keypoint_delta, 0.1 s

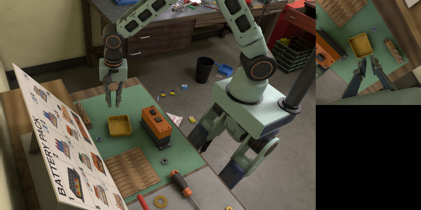R -102 686 758, -1 100 0, -99 -1 -14, 17. Base. Camera 795, 7 67 74, 99 -11 0

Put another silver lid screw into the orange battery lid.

R459506499494501514505501484 B500500500
